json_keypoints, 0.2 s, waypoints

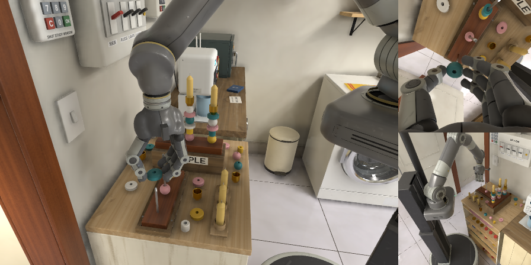R 394 454 175, -1 -2 -100, -35 -94 2, 36, tips 0 -54 177, 30 2 172, 0 5 174, -30 2 172. Base. Camera -44 728 564, 65 -59 -48, -66 -75 2
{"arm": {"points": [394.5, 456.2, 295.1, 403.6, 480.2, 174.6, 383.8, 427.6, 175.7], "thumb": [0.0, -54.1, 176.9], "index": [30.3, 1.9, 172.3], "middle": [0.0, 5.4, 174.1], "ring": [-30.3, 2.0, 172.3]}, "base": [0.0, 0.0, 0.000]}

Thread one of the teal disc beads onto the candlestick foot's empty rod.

{"arm": {"points": [393.4, 452.9, 275.3, 401.1, 472.8, 155.4, 386.5, 433.7, 155.3], "thumb": [0.0, -50.4, 176.8], "index": [30.3, 2.3, 172.5], "middle": [0.0, 2.2, 172.5], "ring": [-30.3, 2.4, 172.5]}}
